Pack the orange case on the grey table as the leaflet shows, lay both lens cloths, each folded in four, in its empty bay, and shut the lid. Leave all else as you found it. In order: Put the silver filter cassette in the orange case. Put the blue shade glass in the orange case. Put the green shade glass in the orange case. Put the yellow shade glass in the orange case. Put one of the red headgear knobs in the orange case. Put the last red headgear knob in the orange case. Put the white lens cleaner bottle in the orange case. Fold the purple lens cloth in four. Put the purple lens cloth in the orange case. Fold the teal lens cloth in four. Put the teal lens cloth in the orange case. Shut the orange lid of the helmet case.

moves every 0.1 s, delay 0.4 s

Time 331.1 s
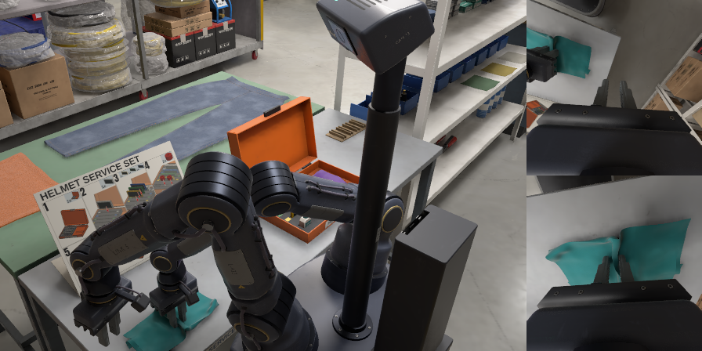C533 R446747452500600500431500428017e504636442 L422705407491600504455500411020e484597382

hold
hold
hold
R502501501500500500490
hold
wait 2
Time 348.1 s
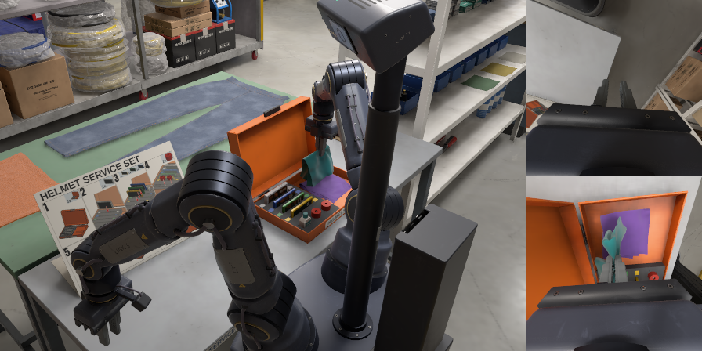C533 R547712608500600500575500434003e552618539 L422705407491600504455500411020e484597382

R501499499
hold
hold
hold
R500499499
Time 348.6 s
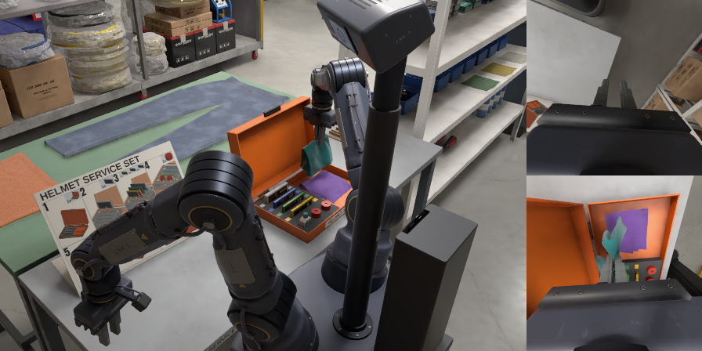C533 R546704609500600500575500434003e552616537 L422705407491600504455500411020e484597382

hold
R500499498
hold
hold
hold
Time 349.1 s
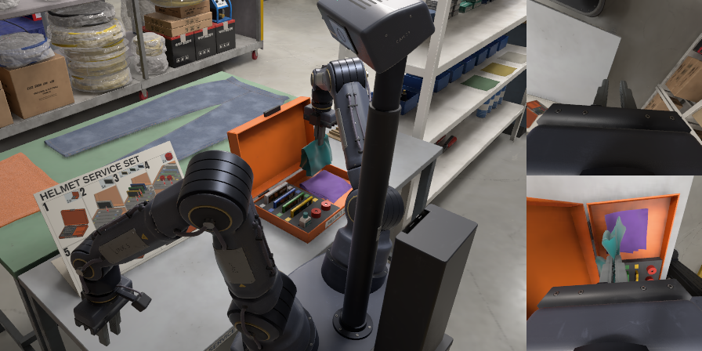C533 R546704609500600500575500434003e552616537 L422705407491600504455500411020e484597382

hold
hold
hold
hold
hold
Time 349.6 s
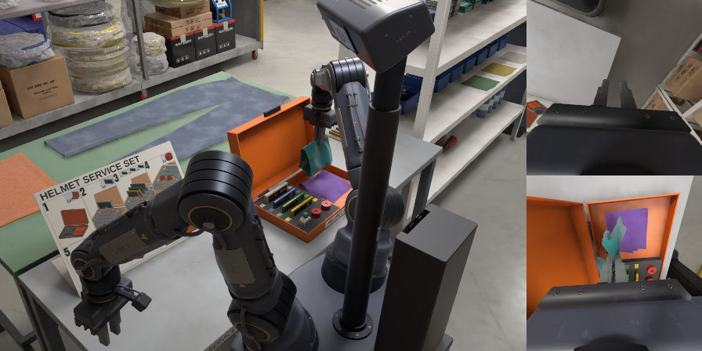C533 R546704609500600500575500434003e552616537 L422705407491600504455500411020e484597382

R510500489
R520500478
R526499470
R529500466
R531500465
R532500465
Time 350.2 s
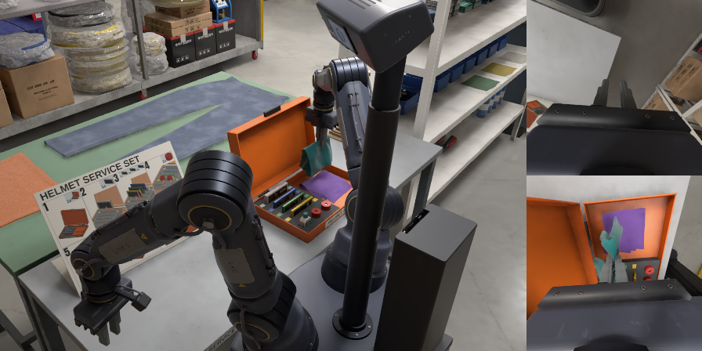C533 R550704605500600500575500434003e554613534 L422705407491600504455500411020e484597382

R532500465e521485476
R532500465e521487475
R531500465
R531502465
R528505468
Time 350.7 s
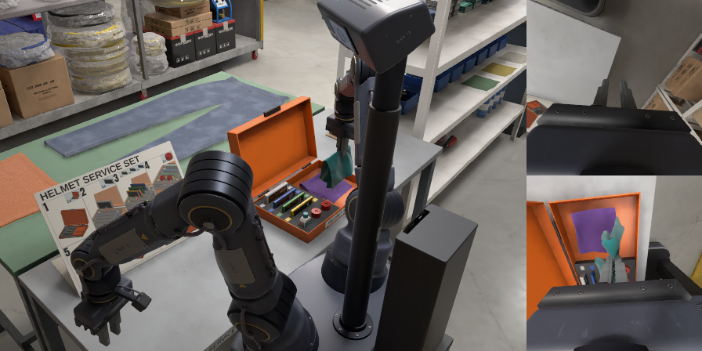C533 R564705589499600500575500434003e565605524 L422705407491600504455500411020e484597382

R526508469
R524512473
R521516476
R516519482
R510520490
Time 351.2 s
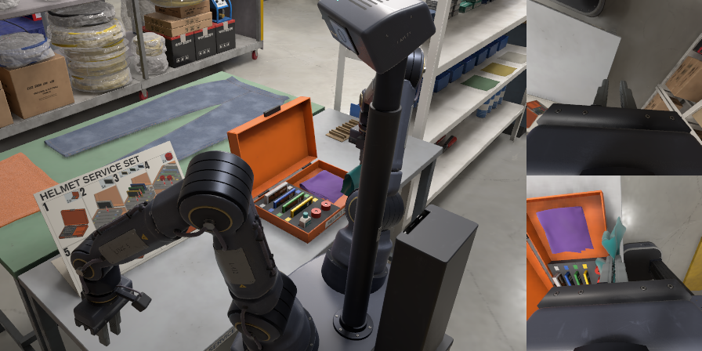C533 R580706571499600500575500434003e577599511 L422705407491600504455500411020e484597382

R503520500
R496516510
R491511518
R490505522
R489503524
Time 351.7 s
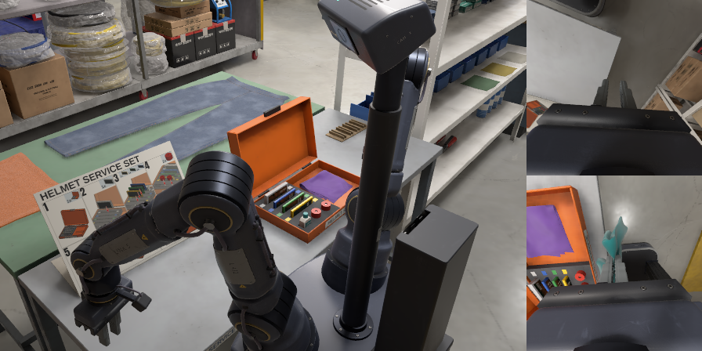C533 R589716562500600500575500434003e580599510 L422705407491600504455500411020e484597382

R489503524
R489503524
R488503524e485510517
R488504524
R487506523
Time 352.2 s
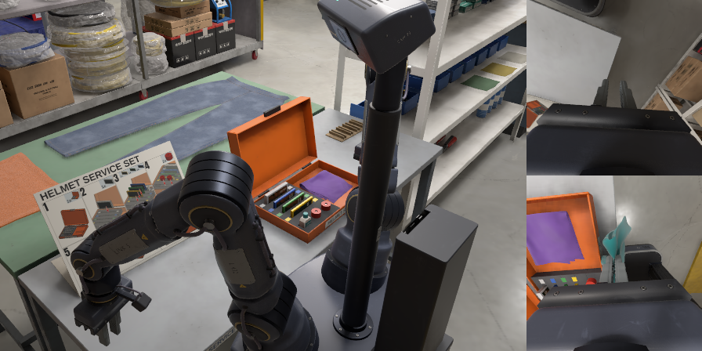C533 R584721573500600499575500434003e572603522 L422705407491600504455500411020e484597382

R486508520
R486510519
R486510519
R485511519
R485511517
